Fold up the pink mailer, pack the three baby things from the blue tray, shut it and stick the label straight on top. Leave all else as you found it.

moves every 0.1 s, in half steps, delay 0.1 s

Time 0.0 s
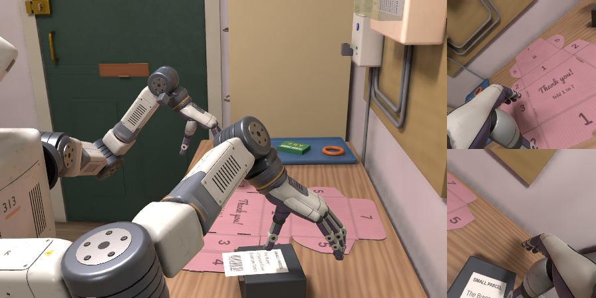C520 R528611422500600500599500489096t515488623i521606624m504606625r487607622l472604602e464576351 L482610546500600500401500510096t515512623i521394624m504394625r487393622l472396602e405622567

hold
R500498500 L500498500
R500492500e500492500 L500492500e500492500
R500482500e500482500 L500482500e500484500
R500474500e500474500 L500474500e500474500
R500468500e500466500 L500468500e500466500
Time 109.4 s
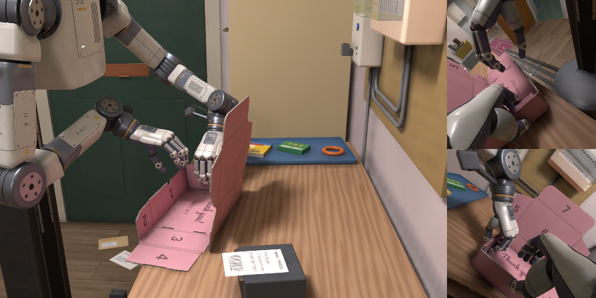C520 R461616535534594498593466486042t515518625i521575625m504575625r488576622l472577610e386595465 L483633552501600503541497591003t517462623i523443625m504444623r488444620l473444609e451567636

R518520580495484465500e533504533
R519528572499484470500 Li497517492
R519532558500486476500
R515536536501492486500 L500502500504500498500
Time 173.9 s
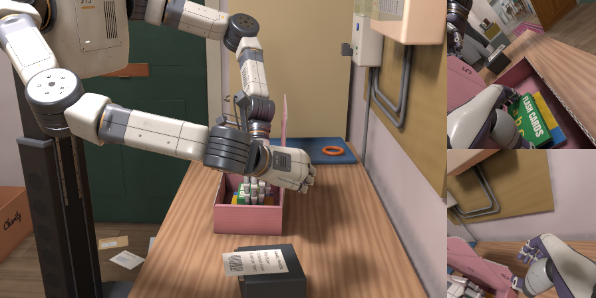C520 R526591463510557582599501488030t515525624i521569625m504570625r487570621l473572609e421550449 L513632523499600497512503599095t514510624i521399626m504400625r487400621l472405607e512539615

L500506500
Lt500484503i500507501r501503501
L500502500
hold
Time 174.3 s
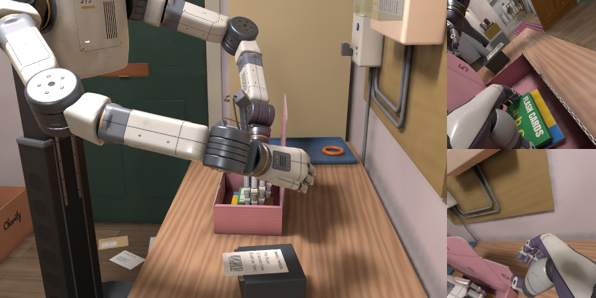C520 R526591463510557582599501488030t515525624i521569625m504570625r487570621l473572609e421550449 L513634523500600497512503599095t514510624i521400625m504400625r488400621l472405607e511540615

hold
Lt500492502i500503501m500503500r500501500
Lt499500500i499500500m500500501r499500500
Lt500502499i500498500m500498500r500498500l500498499
Lt500503499i500497500m500496500r500497500l500496498
Lt500504498i500495498m500493499r500493500l500491495
Lt500503499
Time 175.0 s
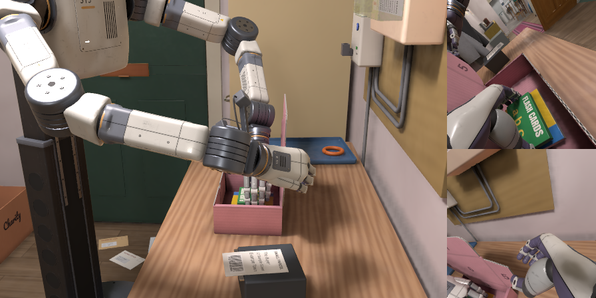C520 R526591463510557582599501488030t515525624i521569625m504570625r487570621l473572609e421550449 L513634523500600497512503599096t514512623i521396625m504398625r488398622l473404607e511540614

Lt501500500i500497499m500498500l499493496
hold
hold
hold
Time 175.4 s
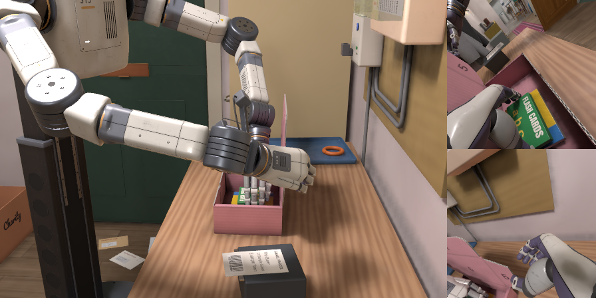C520 R526591463510557582599501488030t515525624i521569625m504570625r487570621l473572609e421550449 L513634523499600497512503599096t515514622i521395625m504393625r487392621l473398604e511540614

L500492500
L500478500
L500458502t499492502i500505502m500505500r500506500l499503502
L500436504500498500500e515450515
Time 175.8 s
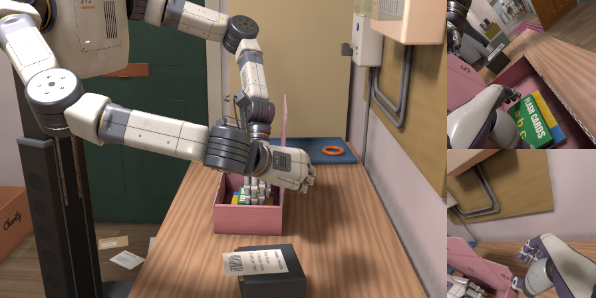C520 R526591463510557582599501488030t515525624i521569625m504570625r487570621l473572609e421550449 L513631523499600497512503599096t515513622i521393624m504393625r487392621l473398603e512539615

L499428514500492500500m500506500r500505500l500502501
L497432528500484500500t500496501m500501500r500503500
L494450546500474500500t500492502i500503501m500501501
L494464558500466500500t500498500i500501500m500501500r500502500
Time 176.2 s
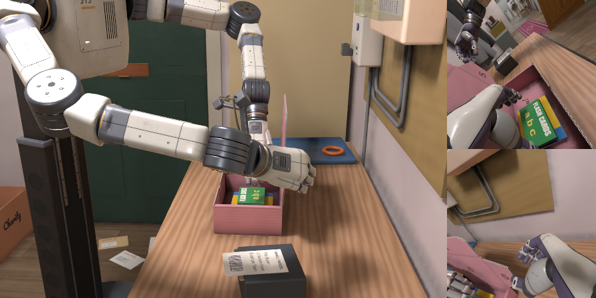C520 R526591462510557582599501488030t515525624i521569625m504570625r487570621l473572609e421550449 L513618526500600497504503600091t515505625i521398626m504399625r487399622l473402605e514529620

L494478568500460502500t500495501i500502501m500503500
L495486572500458502500t501491501i500503501m500504500
L497490572500458500500t501487501i500504501m500504500
L499494572500458500500t500491501
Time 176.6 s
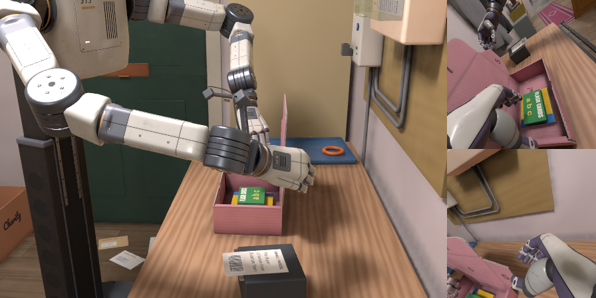C520 R526591463510557582599501488030t515525624i521569625m504570625r487570621l473572609e421550449 L512613540500600497477503597078t515496626i521402627m504402625r487401621l473402606e510531638

L499496570500458500500t500512498i500495498m500498500
L501498570500458500500i500494498
L503498571500458500500t500512498i500495498
L505500573500458500500
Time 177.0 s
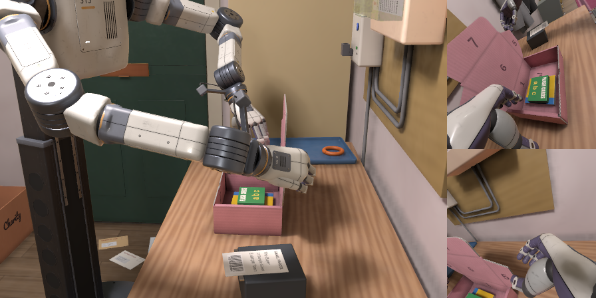C520 R526591463510557582599501488030t515525624i521569625m504570625r487570621l473572609e421550449 L512612555502600497449503586085t515503625i520403627m504402625r487401621l473402606e501534653

L507500571500458500500
L509502571500458500500i501496499
L513502572502458500500
L515502570502458500500i500496498e477482534
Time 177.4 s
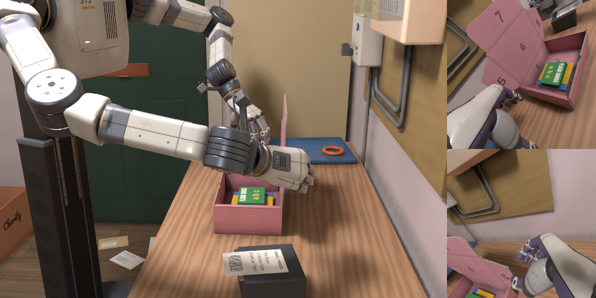C520 R526591463510557582599501488030t515525624i521569625m504570625r487570621l473572609e421550449 L513612568503600497429504570088t515505624i521403627m504401625r487401621l473402606e494534664

L526500565500458500500e484478525
L537502558500458500500e488484517
L551502551500460500500
L562504546500460500500
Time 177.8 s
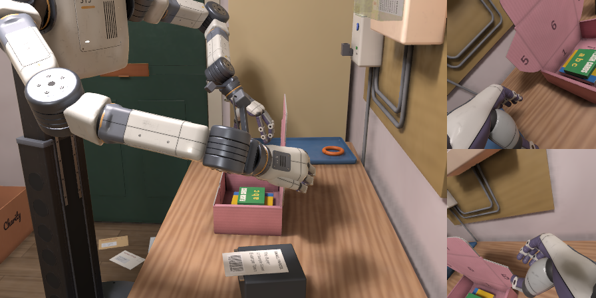C520 R526591463510557582599501488030t515525624i521569625m504570625r487570621l473572609e421550449 L519612582503600498410504543088t515505624i520403627m504401625r487401621l473402605e490530669

L568504543500458500500i501496498
L570504541500458500500
L571502539502458500500
L571504539502458500500i500496498
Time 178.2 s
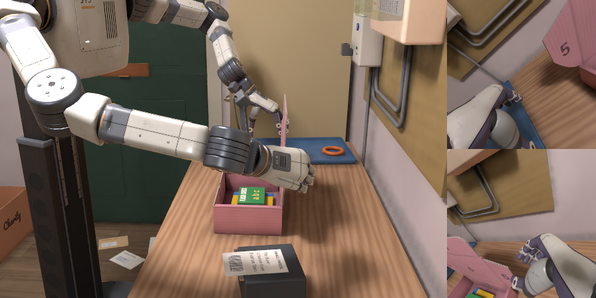C520 R526591463510557582599501488030t515525624i521569625m504570625r487570621l473572609e421550449 L533613592503600499401503515088t515505624i521403627m504401625r487401621l473402605e489530670

L569504537500458500500
L567508535500458500500
L567508531500458500500i500496498
L568510529500458500500
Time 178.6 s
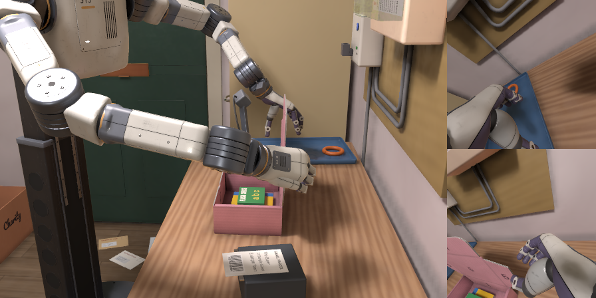C520 R526591463510557582599501488030t515525624i521569625m504570625r487570621l473572609e421550449 L545614598503600500401503489087t515505624i521403627m504401625r487401621l473402605e492532667

L566508528500460498500e523510468
L566510526502460498500i500496498
L568508527502458500500
L566510526500458500500
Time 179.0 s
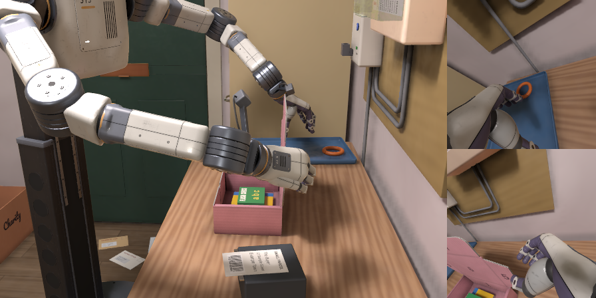C520 R526591463510557582599501488030t515525624i521569625m504570625r487570621l473572609e421550449 L560616605503600501410503458087t515505624i521404627m504401625r487401621l473402605e496534660

L566510528500458500500i500496499
L566510528500460500500
L570512529500462500500i501496498
L572520529502468498500
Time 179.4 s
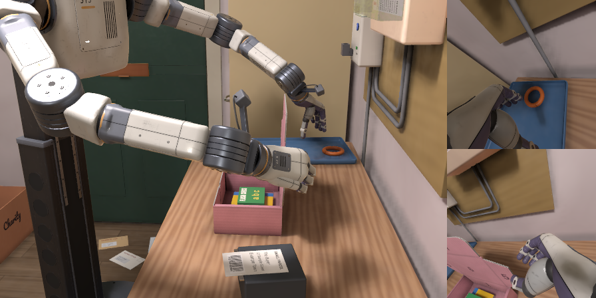C520 R526591463510557582599501488030t515525624i521569625m504570625r487570621l473572609e421550449 L572618610502600502423502436088t515505624i521401626m504401625r487401621l473402605e501538651

L573528531502478498500
L571534531500488498500
L560530526
L542524518i500496498
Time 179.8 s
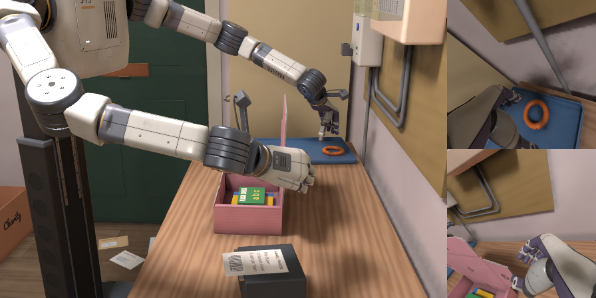C520 R526591463510557582599501488030t515525624i521569625m504570625r487570621l473572609e421550449 L586623616502600502436503424088t515505624i521403627m504401625r487401621l473402605e505543639

L523514510
hold
L502500500502500500500i500496498
hold
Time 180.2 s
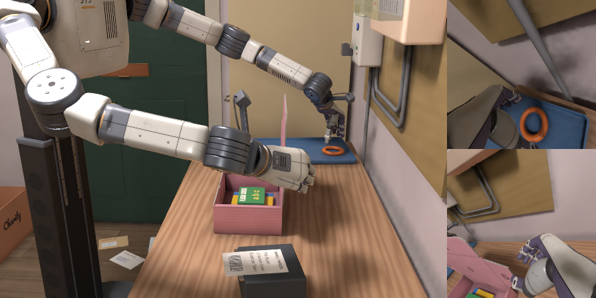C520 R526591463510557582599501488030t515525624i521569625m504570625r487570621l473572609e421550449 L592626619502600502436503423087t515505624i521403627m504401625r487401621l473402605e506546633

L502500500
Li500496498
hold
L500502500
L498512500i500496498
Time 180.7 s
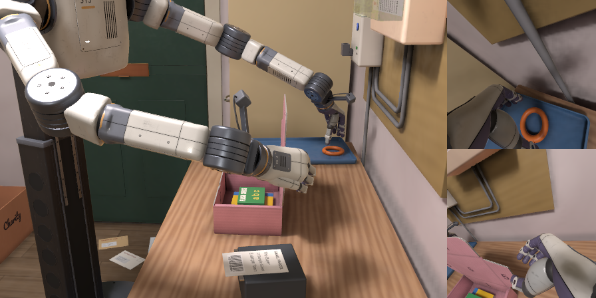C520 R526591463510557582599501488030t515525624i521569625m504570625r487570621l473572609e421550449 L592626619502600503436503423087t515505624i521404627m504401625r487401621l473402605e506546632

L498528502t500495500i500498498m500505500r500505500l500505502
L500542504i500504498
L500548504t500490500m500510500r500510500l500508503
L500542502t500489500i500505498m500512500r500512500l499506501
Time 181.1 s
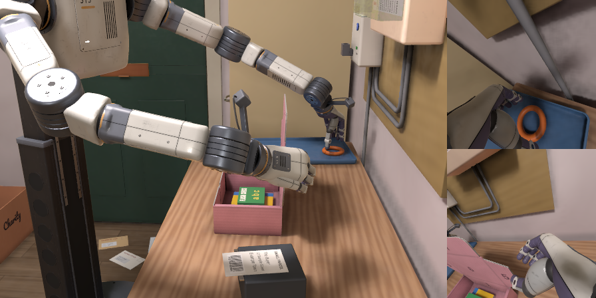C520 R526591463510557582599501488030t515525624i521569625m504570625r487570621l473572609e421550449 L592631620502600503436503423081t515501624i521405627m504405625r488405621l473408608e506548629

L500528502t500495500i500509499m500505500r500505500l499504500
L498514500t500501500i500505500m500499500r500504500l499501499
Lt500498500i501500500m500501500r500503500l499498499
L500510500t500492500i500501500m500503500r500503500l499497498
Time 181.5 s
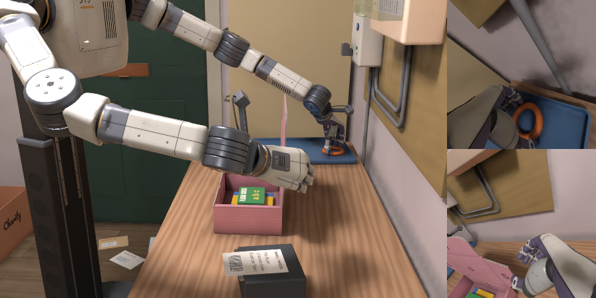C520 R526591462510557582599501488030t515525624i521569625m504570625r487570621l473572609e421550449 L592636620502600503436504423070t515497624i521412625m504411625r488414622l473417611e505551624

Lt500487500i500504500m500504500l499497498
Lt501485500i500506500m500505500l499497498
Ll499497498
Li499507500m500507499r500501500l499497498
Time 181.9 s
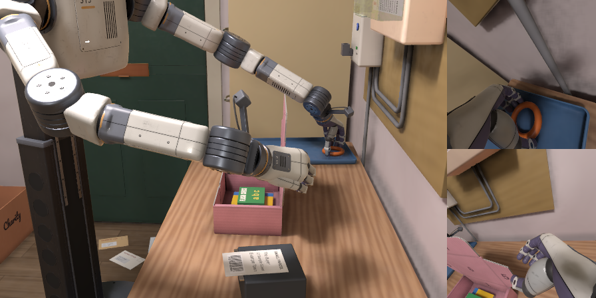C520 R526591463510557582599501488030t515525624i521569625m504570625r487570621l473572609e421550449 L592637620502600503436503423070t515496624i521411625m504410625r488417622l474418611e505551624

Ll499497498
Lm500506500l499497498
L500502500
hold
L500496500
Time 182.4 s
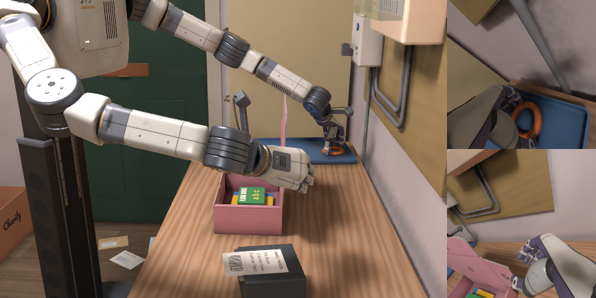C520 R526591463510557582599501488030t515525624i521569625m504570625r487570621l473572609e421550449 L592637620502600503436503423070t515496624i521411625m503411625r488417622l474419611e505551624

L500486500
L494472499500502500500e505478537
L482456494498504500500
L461444492500510500500
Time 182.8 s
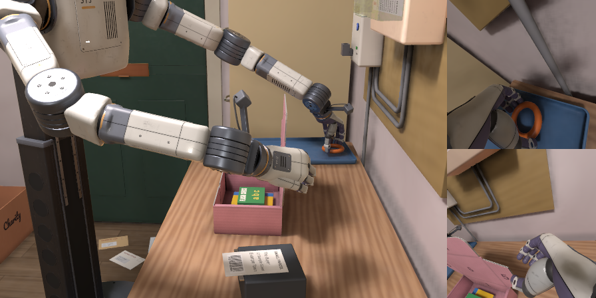C520 R526591463510557582599501488030t515525624i521569625m504570625r487570621l473572609e421550449 L592635620502600503435503424070t515496624i521411625m503411625r488417622l474419611e506549627

L435438486500516500500
L414442480500520500500
L400450472500522500500
L395462464500524502500t499486500m501506499l499497498
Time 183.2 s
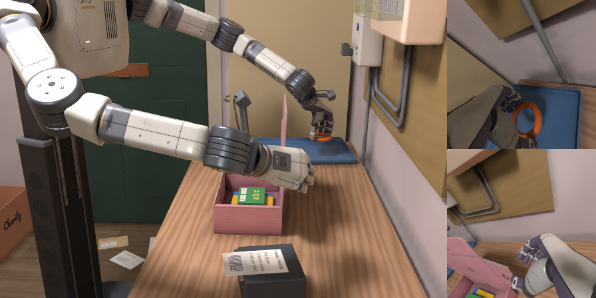C520 R526591463510557582599501488030t515525624i521569625m504570625r487570621l473572609e421550449 L578622616503600503427504432070t515496624i521411625m503411625r488417622l474419611e502542647

L392474455500524502500e477472552
L392480452498524502500
L392482452498524502500
L392482452500524502500
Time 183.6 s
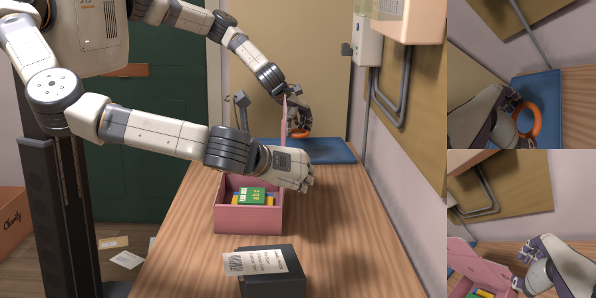C520 R526591463510557582599501488030t515525624i521569625m504570625r487570621l473572609e421550449 L556616607503600502417504445070t515496624i521411625m504411625r488417622l474419611e497536658

L394482450500524502500
L397486442500524500500
L404490437500524500500e505512488
L413494423500526502500e515520469
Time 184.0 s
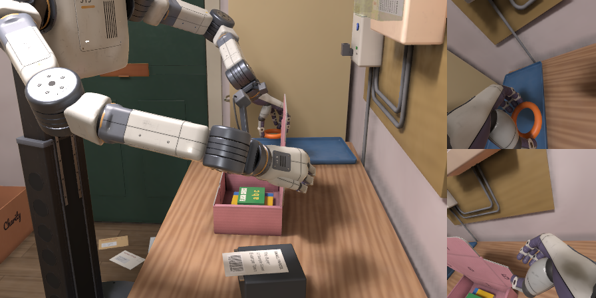C520 R526591463510557582599501488030t515525624i521569625m504570625r487570621l473572609e421550449 L535613596504600502409504459070t515496624i521411625m504411625r488417622l474419611e494536662

L426496411500526502500e520532454
L439500400500524502500e526540434
L454500391500524500500
L469500386500524500500
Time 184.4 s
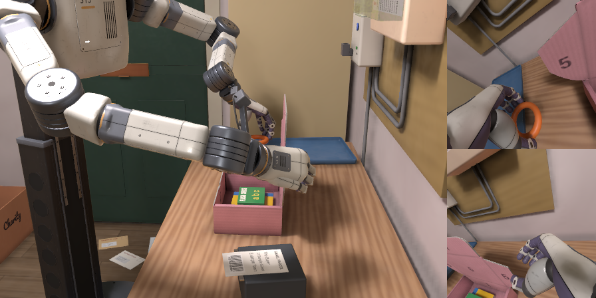C520 R526591463510557582599501488030t515525624i521569625m504570625r487570621l473572609e421550449 L520612578503600501403503476070t515496624i521411625m504411625r488417622l474419611e498542653

L479500383500524500500
L483500382500524500500e523528404
L483500382500524500500t501486500m501506500l499497498e519520401
L483502382500524500500e514518401
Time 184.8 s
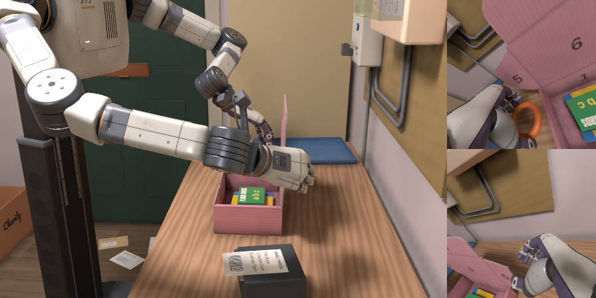C520 R526591463510557582599501488030t515525624i521569625m504570625r487570621l473572609e421550449 L516612554503600501400503493070t515496624i521411625m504411625r488417622l474419611e503549635

L483504384500524500500e507518404
L482514394498520500500e500518412
L485528406498516500500e493518421
L491546431498512500500
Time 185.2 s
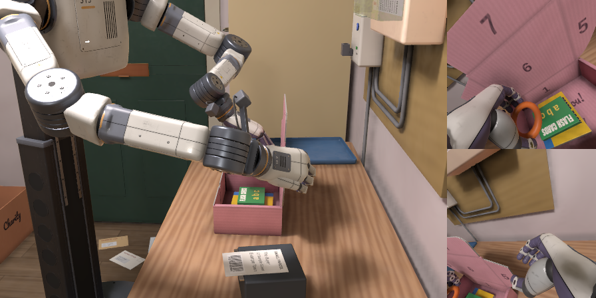C520 R526591463510557582599501488030t515525624i521569625m504570625r487570621l473572609e421550449 L513614531503600500400503508070t515496624i521411625m504411625r488417622l474419611e505553615

L496558457
L500560480
L501552492
L500536500500500500500
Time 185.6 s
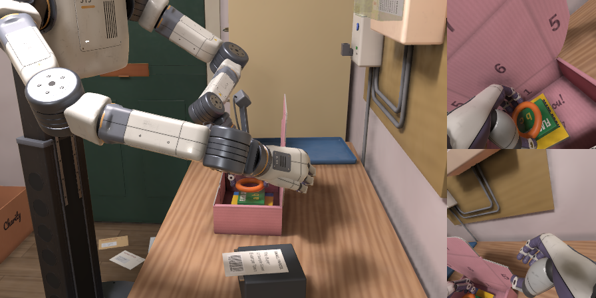C520 R526591463510557582599501488030t515525624i521569625m504570625r487570621l473572609e421550449 L512625523503600500401503512070t515496624i521411625m504411625r488417622l474419611e502558606

L500518502
L500508502
hold
hold
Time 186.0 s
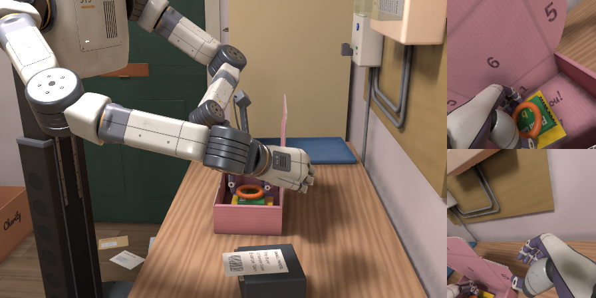C520 R526591463510557582599501488030t515525624i521569625m504570625r487570621l473572609e421550449 L512629523503600500401503512070t515496624i521411625m504411625r488417622l474419611e501560605

hold
Lt501493500i500504500m500503500l500499500
Lt501500500i500501500m500501500l500500501
Lt500502500i500498500m500498500r500498500l500498500
Lt499504500i500496500m500495500r500495500l500496499
Lt499505500i500494500m500494500r500488500l499492498
